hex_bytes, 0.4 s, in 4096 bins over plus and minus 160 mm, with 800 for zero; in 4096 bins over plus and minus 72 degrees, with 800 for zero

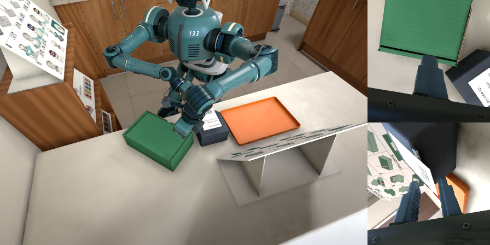R 50 631 593, 69 44 -58, -13 86 49, 26. L -28 566 409, -26 95 17, 55 0 84, 0. Base. Camera 717, -3 78 63, 100 4 0

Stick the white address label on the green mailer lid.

7FF7F583E801806803C3C800800800800800800FFF800800800
